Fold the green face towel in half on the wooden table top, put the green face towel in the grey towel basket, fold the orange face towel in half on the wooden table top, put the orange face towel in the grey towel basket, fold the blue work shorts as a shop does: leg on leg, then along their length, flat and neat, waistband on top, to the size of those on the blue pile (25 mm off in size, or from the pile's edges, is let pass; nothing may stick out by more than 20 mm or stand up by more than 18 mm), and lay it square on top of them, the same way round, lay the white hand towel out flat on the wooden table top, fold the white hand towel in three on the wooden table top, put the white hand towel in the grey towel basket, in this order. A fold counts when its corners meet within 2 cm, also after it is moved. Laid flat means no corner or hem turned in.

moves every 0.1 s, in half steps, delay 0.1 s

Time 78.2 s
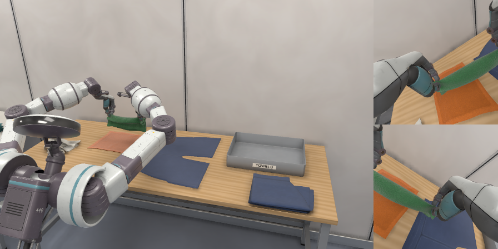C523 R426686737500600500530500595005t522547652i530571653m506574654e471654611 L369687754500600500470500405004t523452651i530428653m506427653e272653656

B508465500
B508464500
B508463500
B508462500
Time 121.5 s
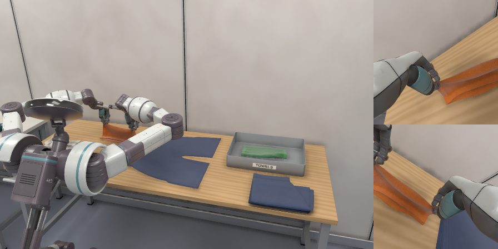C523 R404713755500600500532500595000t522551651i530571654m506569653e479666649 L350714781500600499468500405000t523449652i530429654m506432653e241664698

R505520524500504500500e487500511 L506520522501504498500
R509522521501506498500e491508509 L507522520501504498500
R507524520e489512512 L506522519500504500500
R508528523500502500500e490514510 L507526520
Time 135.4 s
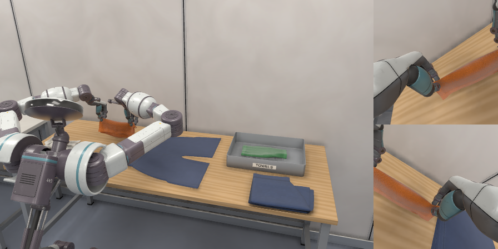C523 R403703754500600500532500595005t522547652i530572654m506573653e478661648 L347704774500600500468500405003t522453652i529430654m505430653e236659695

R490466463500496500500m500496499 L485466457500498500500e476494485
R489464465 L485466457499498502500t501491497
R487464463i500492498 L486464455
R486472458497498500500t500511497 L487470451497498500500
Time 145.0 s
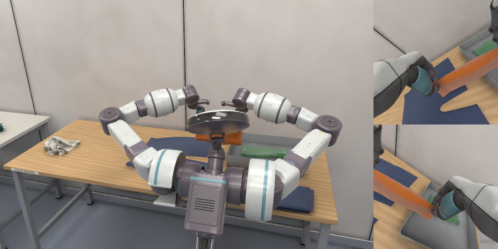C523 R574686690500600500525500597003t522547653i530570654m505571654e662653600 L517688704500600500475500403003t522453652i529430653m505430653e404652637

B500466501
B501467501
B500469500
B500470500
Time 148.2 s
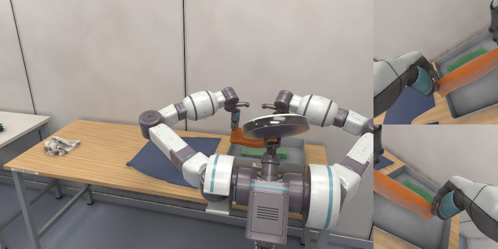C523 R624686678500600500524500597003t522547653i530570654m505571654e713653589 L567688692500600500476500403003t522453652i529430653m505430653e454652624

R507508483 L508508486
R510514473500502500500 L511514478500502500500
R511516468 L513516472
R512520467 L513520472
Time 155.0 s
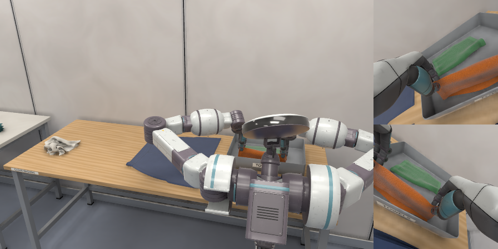C523 R633715662500600500527500596002t522548653i530570654m506570653e726668577 L578718684500600500473500404003t522453652i529430653m505430653e458662629

R503522512 L502520511e502514504
R505520516 L502520514e504516505
R506522519 L504520515
R507520520 L504518515
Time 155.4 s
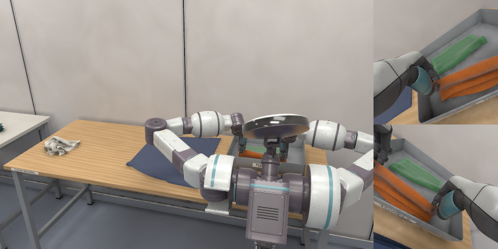C523 R633720664500600500527500596002t522548653i530570654m506570653e726669578 L578722686500600500473500404003t522453652i529430653m505430653e459664630

R506520519 L505518514
R506518519 L505518514
R506520519 L504518515
R506520519 L504518515
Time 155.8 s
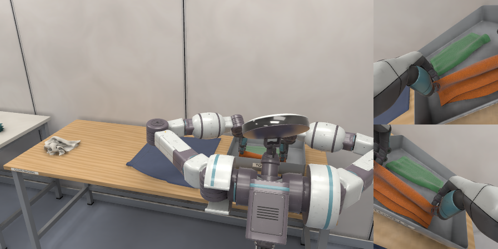C523 R635724668500600500527500596002t522548653i530570654m506570653e725672579 L579726689500600500473500404003t522453652i529430653m505430653e460666631

R504520518 L505518514
R505520516 L503518512
R505522514 L502520511
R502520511e496504505 L501520508
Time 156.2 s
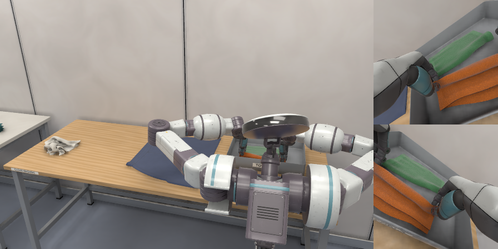C523 R636728672500600500527500596002t522548653i530570654m506570653e724674580 L580730692500600500473500404003t522453652i529430653m505430653e462667632

R501518508 L502518507
R501512508 L502512504
R502512504 L500508503
hold
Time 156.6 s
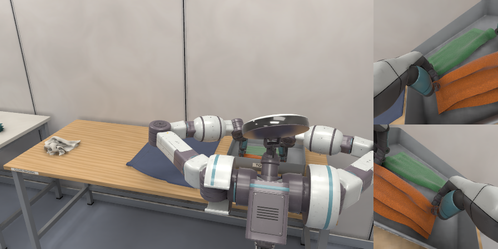C523 R636732674500600500527500596002t522548653i530570654m506570653e724675581 L580734694500600500473500404003t522453652i529430653m505430653e463669633

L499504502
hold
hold
R502502504t500511496i500492497
Rt500505498i500496499m500499500
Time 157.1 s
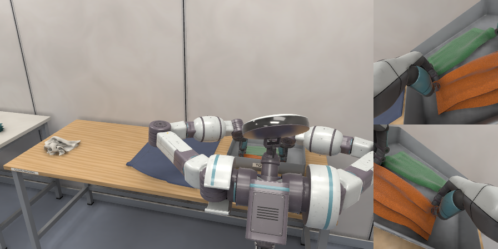C523 R636733674500600500527500596002t522548653i530571654m506570653e724676581 L580734694500600500473500404003t522453652i529430653m505430653e463669633

R501500506t499496500i500502500m500504501 L500500503t500495499i500504499m501500500
R501500506m500502501 Lt500501500i500499500m500497501
R501500506t499492501i500506500m500506501 Lt499509501i500493501m500492501
R502500504t499495500i500503500m500502500 L502500501t499506501i500495501m500496501
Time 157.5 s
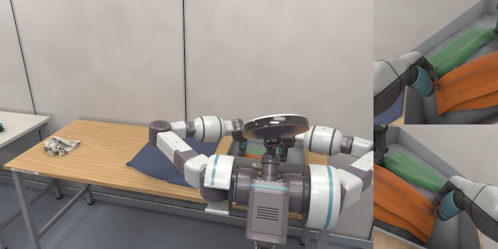C523 R637733675500600500527500596007t522545653i530572654m505573654e724676581 L580734694500600500473500404004t522453652i529429654m506429653e463669633

R502498504t500494500i500505500m500505500 Lt499509502i500492501m500494501
R502498504t500499500i500501500m500501500 Lt500504501i500497501
R501498506t500497500i500504500m500504500 L500500503t500505500i500495500m500493500
R501498506t500494500i500506500m500506500 Lt501507500i500494500m500491500
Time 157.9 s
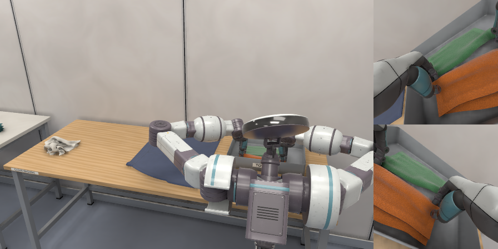C523 R637733676500600500527500596018t521539653i530577654m505577654e724676581 L580734695500600500473500404020t521462654i529421655m506422655e463669633

Rt500492500i500508500m500508500 Lm500494500
R502500501
Lt500502500m500501500
Lm500501500
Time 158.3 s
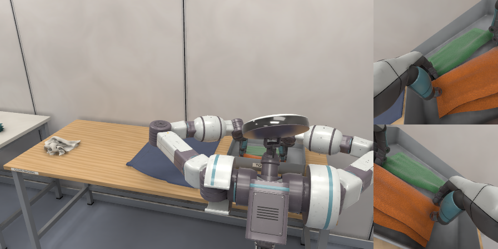C523 R637732677500600500527500596030t521533653i530583654m505583654e723676581 L580734695500600500473500404032t522468653i530416655m506414655e463669633

hold
hold
R500488500 L500488500e500504500
R499474502 L500474500
R500458503 L500456500
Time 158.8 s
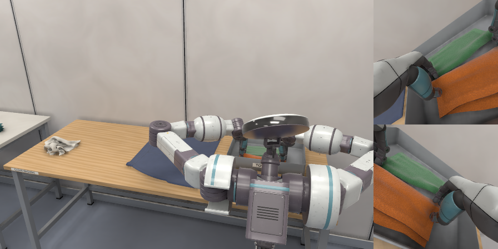C523 R637731677500600500527500596034t521531653i530585654m505585654e723676581 L581732695500600500473500404033t522469653i530416655m506415655e463669633

R500448503e501472498 L500446500
R504442501e498468499 L499440502
R506440499e501468496 L497442500
R510442497e503472492 L493440500
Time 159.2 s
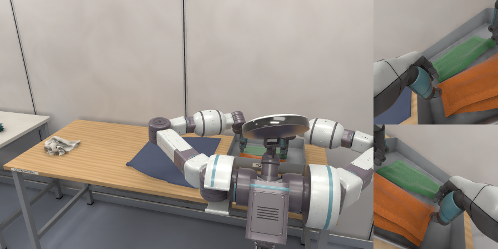C523 R638720677500600500527500596034t521531653i530585654m505585654e723670581 L580721695500600500473500404033t522469653i530416655m506415655e463665632

R514442495e505474489 L490444500
R519450494e508478486 L487448501
R523452492 L484454501
R531458488 L477458501
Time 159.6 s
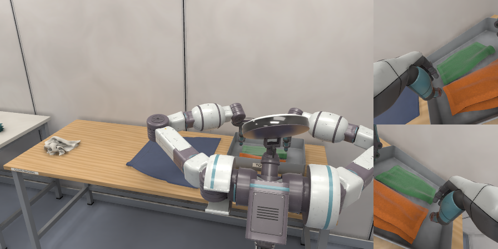C523 R641709676500600500527500596034t521531653i530585654m505585654e725665579 L578710695500600500473500404033t522469653i530416655m506415655e462660631

R538460486 L472460502
R541468485 L472466502
R538474486 L473474503
R533482489 L478482503e487502491
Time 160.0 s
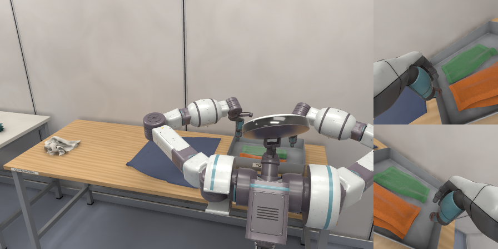C523 R649701673500600500527500596034t521531653i530585654m505585654e728663573 L573702695500600500473500404033t522469653i530416655m506415655e458657628

R523490492e514494478 L484488501
R514496495e507494488 L492496501
Re502490494
hold
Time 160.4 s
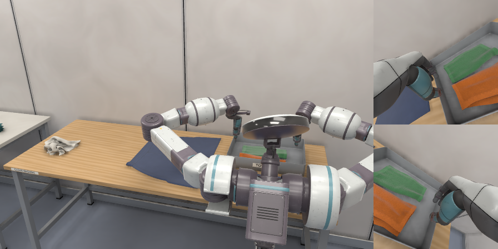C523 R653699671500600500527500596034t521531653i530585654m505585654e731662569 L570700696500600500473500404033t522469653i530416655m506415655e456657626

L500502500
hold
hold
hold
B499502499
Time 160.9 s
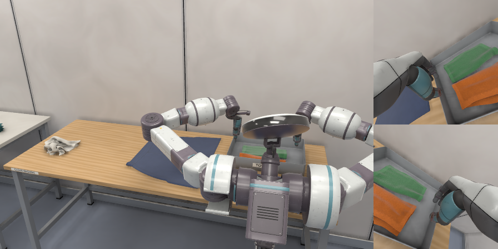C523 R653699671500600500527500596034t521531653i530585654m505585654e731661568 L570700696500600500473500404033t522469653i530416655m506415655e456656626

B498505498
B497508496
B496510495
B495513494
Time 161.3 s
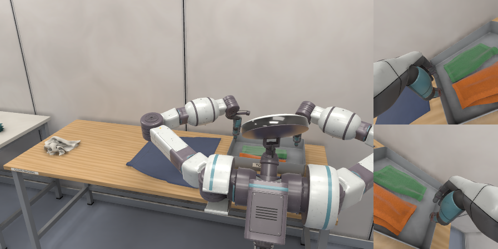C523 R652699671500600500528500596034t521531653i530585654m505585654e730661567 L569700695500600500472500404033t522469653i530416655m506415655e454656626

B494515493
B494518491
B493520490
B492522489
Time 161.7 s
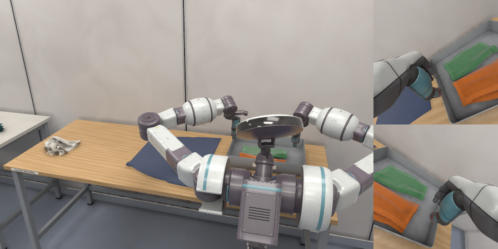C523 R649699668500600500530500595034t521531653i530585654m505585654e725661563 L567700695500600500470500404033t522469653i530416655m506415655e451656628

B490524488
R498500499 B490527487
B489529486
B489531486
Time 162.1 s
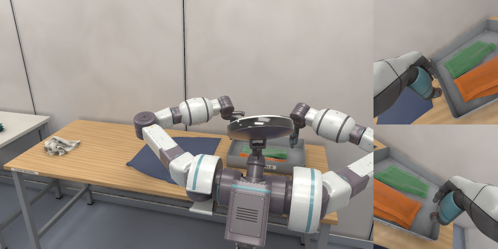C523 R645699664500600500533500594034t521531653i530585654m505585654e716661557 L563700693500600500467500406033t522469653i530416655m506415655e445656631

B488533485
B487534484
B487535482
B486537482
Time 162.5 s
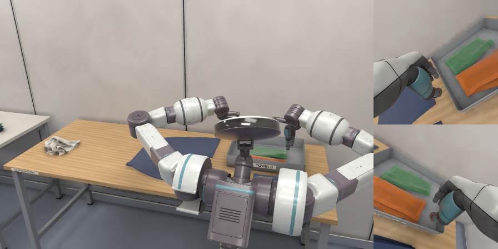C523 R638699659500600500537500593034t521531653i530585654m505585654e705661549 L558700692500600500463500407033t522469653i530416655m506415655e437656635

B486538482
B486539481
B486540481
B485541480
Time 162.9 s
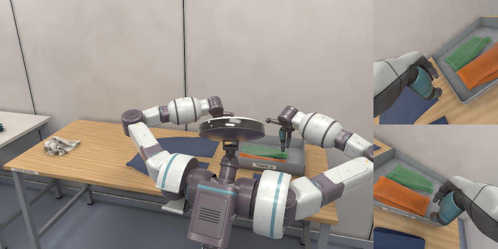C523 R630699654500600500542500591034t521531653i530585654m505585654e691661540 L552700691500600500458500409033t522469653i530416655m506415655e428656640

B484542480
B484542480
B485542480
B485543480
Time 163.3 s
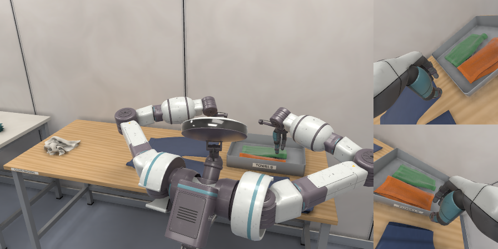C523 R620699648500600500547500588034t521531653i530585654m505585654e675661531 L545700689500600500453500412033t522469653i530416655m506415655e418656646

B485543479
B484542480
B485541480
B485541481
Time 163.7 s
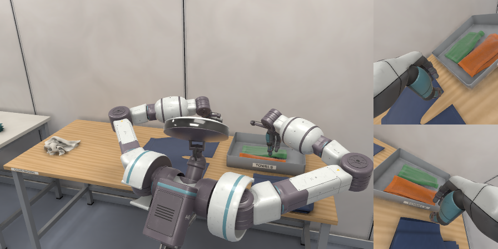C523 R611699643500600500552500585034t521531653i530585654m505585654e658661523 L538700689500600500448500415033t522469653i530416655m506415655e409656653

B485540480
B485539481
B486538482
B487538482
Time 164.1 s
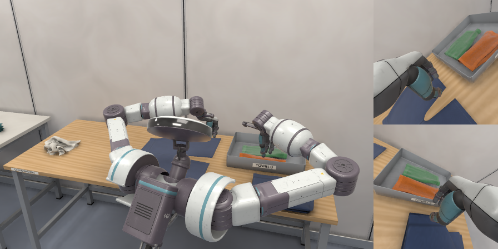C523 R601699639500600500557500582034t521531653i530585654m505585654e642661516 L531700689500600500443500418033t522469653i530416655m506415655e400656660

B487536483
B487534483
B488532485
B489531485
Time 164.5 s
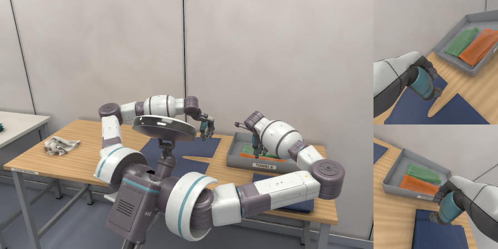C523 R592699636500600500561500579034t521531653i530585654m505585654e627661511 L525700689500600500439500421033t522469653i530416655m506415655e393656667

B489529486
B490527487
B491525488
B491523489
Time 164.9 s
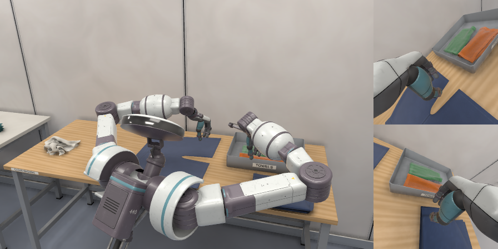C523 R585699633500600500564500576034t521531653i530585654m505585654e615661507 L520700689500600500436500423033t522469653i530416655m506415655e387656672

B492520490
B493518492
B494515493
B495513494
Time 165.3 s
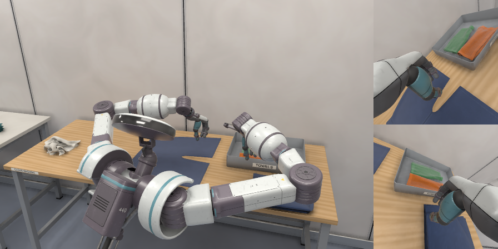C523 R580699631500600500567500575034t521531653i530585654m505585654e606661505 L516700689500600500434500425033t522469653i530416655m506415655e383656677

B496510495
B497508496
B498505497
hold
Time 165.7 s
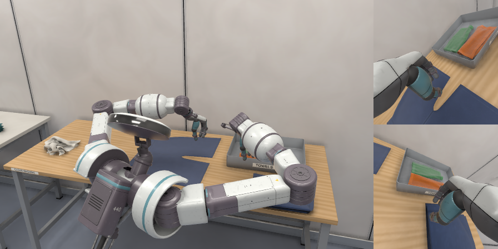C523 R577699631500600500568500574034t521531653i530585654m505585654e601661503 L514700690500600500432500426033t522469653i530416655m506415655e381656679

hold
R496500509500498500500m500501500 L489500505500498500500
R487500521500496500500t500499500i500501500m500502500 L476500510500496500500t500501500i500499500m500499500
R476500532500494500500t500496500i500504500m500504500 L458500517500494500500
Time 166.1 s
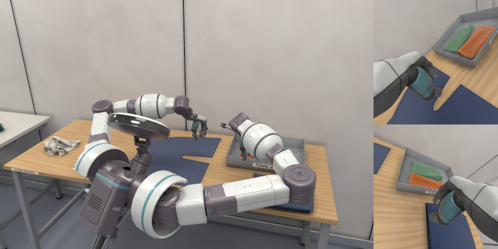C523 R577699631500600500568500574034t521531653i530585654m505585654e600661504 L514700690500600500433500426033t522469653i530416655m506415655e380656679

R469500539500494500500t500498500i500502500m500501500 L447502521500494500500
R469502542500492500500t500496500i500504500m500504500 L443502523500492500500i500499500e447516491
R471502543501492498500t501499500i500501500m500501500 L443502523500492500500t500501500m500499500
R471504543501492498500t501495500i500505500m500505500 L445504521500492500500i500499500
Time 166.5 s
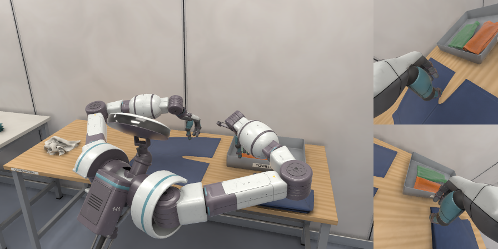C523 R571699638500600500564500577039t521528653i530588654m505588655e599661512 L504700694500600500436500423035t521470653i530415655m506414655e371658677

R469504542502492501500t500498500i500501500m500501500e492498541 L446504520500492500500
R469502542502492501500t500495500i500504500m500504500e491492540 L447502521500492500500t500501500i500499500m500499500
R471502540500492500500t500499500i500501500m500501500 L447504521500492500500
R472502539501492498500t500495500i500504500m500504500 L446504520500492500500t500501500i500499500m500499500
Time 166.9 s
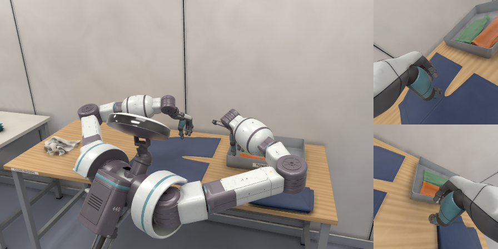C523 R566700646500600500560500580046t521525653i530591654m505591655e598661521 L494701697500600500440501420036t521470653i530414655m506413655e361660674

R472506539502492501500t500499500i500501500m501501500 L446506520500492500500
R472506539502492501500t500496500i500504500m501504500 L447504521502492501500t500501500i500499500m500499500
R472506539500492500500t500499500i500501500m500501500 L450504521502492501500
R470504538501492498500t500496500i500504500m500504500e487496538 L449506519500492500500t500502500i500499500m500499500
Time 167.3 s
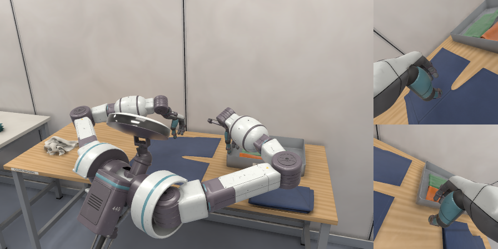C523 R559700656500600500555500584052t521522653i530594654m506594655e595661529 L481702702501600501446501416038t521471653i530413655m506412655e351662671

R470504538501492498500t500499500i500501500m500501500e488494533 L450508518500492500500t500501500
R471504536503492500500t500496500i500504500m500504500 L449508519500492500500t500502500i500499500m500499500
R471506536502492501500t500499500i500501500m500501500 L451506519500492500500t500501500
R472510534500492500500t500495500i500504500m500504500 L451508519500492500500i500499500m500499500
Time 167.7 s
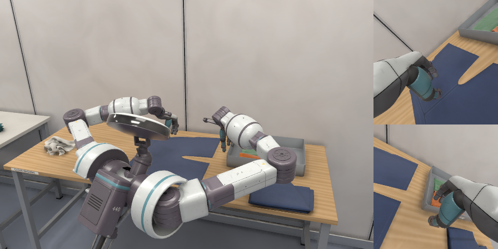C523 R553701663501600501550499587058t521519653i530597654m506597655e593661537 L471703706501600501450501413040t521472653i530412655m506411655e343665667

R472508534500492500500t500499500i500501500m500501500 L451508519502492501500
R472506534500492500500t500496500i500504500m500504500 L450508518500492500500t500501500i500499500m500499500
R472506534502492501500t500499500i500501500m500501500e487500528 L451508516500492500500
R472508534503492500500t500496500i500504500m500504500 L454510516500492500500i500499500e469518482
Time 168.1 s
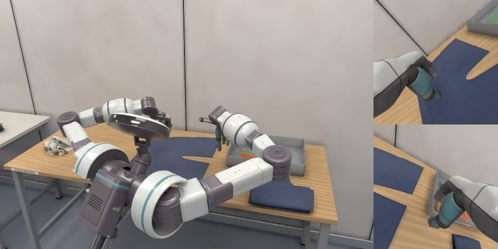C523 R547703671501600501545499589064t521516653i530600654m506600655e590662544 L460705710501600501456502410042t521473653i530411655m506410655e335667662

R474510533501492498500t501499500i500501500m500501500 L454512516502492501500e473516480
R474516533500492500500t501496500i500504500m500504500 L454516516502492501500e470516480
R472518532502492501500t500499500i500501500m500501500 L455516517500492500500e471514479
R473524530502492501500t500496500i500504500m500504500 L455522517500492500500
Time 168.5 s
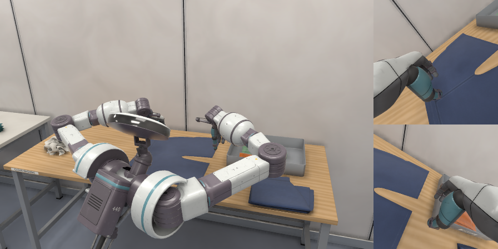C523 R541705678501600501539499592070t521513653i530603655m506603655e587663551 L451707713501600502461502408043t521474653i530410655m506410655e329670658

R473528530501492498500t500499500i500501500m500501500 L455526517500492500500
R475534531501494498500t500496500i500504500m500504500 L457532515500494500500
R473538530500494500500t500499500i500501500m500501500 L457536515500494500500
R474542528502492501500t500495500i500504500m500504500 L458538514503492500500
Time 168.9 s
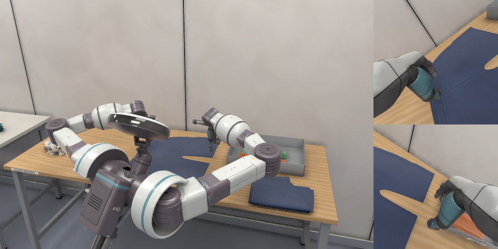C523 R536711684501600502534498594075t521511653i530606655m506606655e583666557 L441713716501600502466502406043t521474653i530410655m506410655e323673653

R474540528502492501500t500499500i500501500m500501500e486516522 L458538514503492500500
R478540523500494500500t500495500i500504500m500504500 L463536510500494500500
R477534521500494500500t500499500i500501500m500501500 L467532511500494500500
R484528515t500495500i500504500m500504500 L476526510
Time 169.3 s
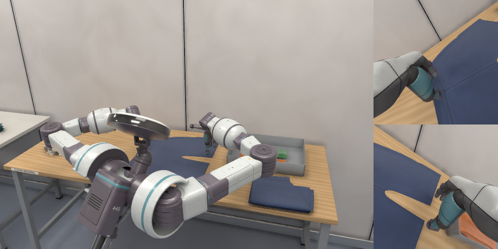C523 R530719690501600502529498596081t521507653i530609655m506609655e580670562 L433721719501600503470503405043t521474653i530410655m506410655e317676648

R492518511503498500500t500493500i500507500m500506500 L484516505
Rt500490500i499510500m500510500 L492508501502498501500
R497504500t500489500i499511500m500511500
Rt500489500m500511500 L500500500500500500500
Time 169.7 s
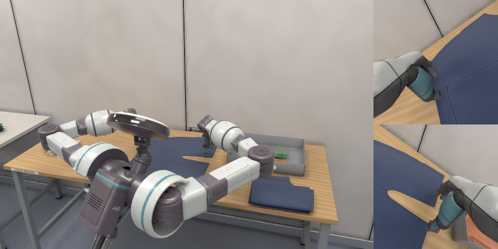C523 R528724692501600502527498596096t521500653i530616655m506616655e579673565 L429725720501600503473503404043t521474653i530410655m506410655e315677646

Rt500490498i500509499m500511499
Rm500507500
Rt500496499
Ri500501500
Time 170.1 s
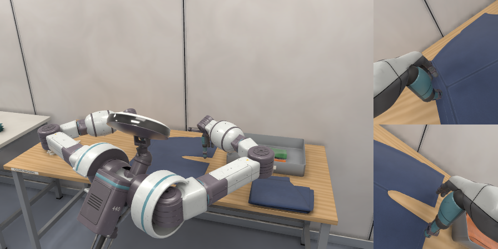C523 R528724692501600503527497596119t521488652i530629654m506629654e579673565 L429725720501600503473503404043t521474653i530410655m506410655e315677646

hold
hold
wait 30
R500508500 L499506502
R500516500 L499516502
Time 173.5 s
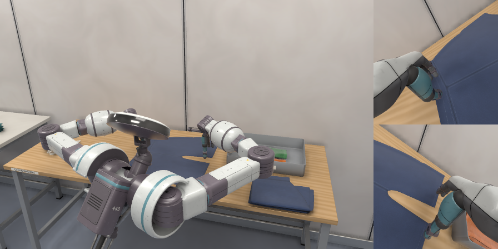C523 R528723692501600503527497596119t521486651i530628654m506630655e579673565 L429725720501600503473503404043t521474653i530410655m506410655e315677646

R500526500 L498526503
R500532500 L498534503
R500536500 L498538503
R499536502e500514500 L496538502
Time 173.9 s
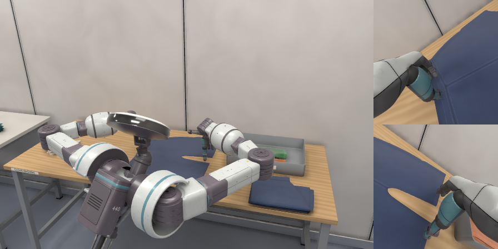C523 R528728692501600502527497596119t521486651i530628654m506630655e579676565 L428729721501600503472503404043t521474653i530410655m506410655e315678646

R499532502 L499532502
R498528499 L500528500
R498522499 L500520500
R500514500 L500514500
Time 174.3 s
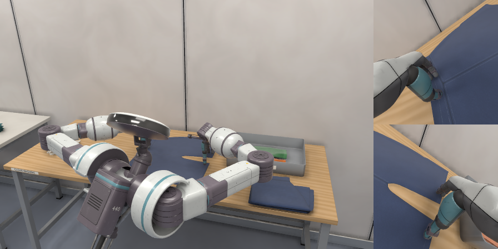C523 R528735692501600502527497596119t521486651i530628654m506630655e579679565 L428736721501600503473503404043t521474653i530410655m506410655e315678646

R500506500 L500508500t501501500
hold
hold
R502504501 L500506500
hold
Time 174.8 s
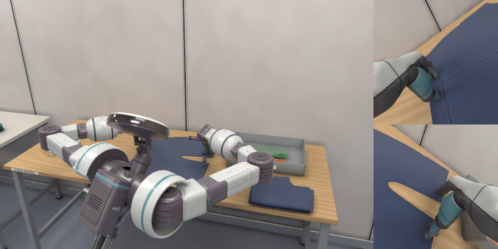C523 R528737692501600503527497596119t521486651i530628654m506630655e579680565 L428738721501600503473503404043t521474653i530410655m506410655e315678646

Rt501501500 Lt501502501
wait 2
Rm500500499 Lt502502500
Lt502503500
hold
Rt500503500
Rt501505501m500500501
Rt500505501
R499504502t500505501m500499501
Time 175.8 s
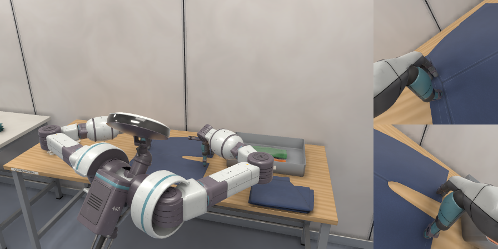C523 R528737692501600503527497596119t522487651i530628654m506631654e579680565 L428738721501600503472503404044t521474653i530410655m506410655e315678646

R499508502t500504501
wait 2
R502508501t500505501i500499500m500495500
Rt500504501m500496500 Lt502503501
hold
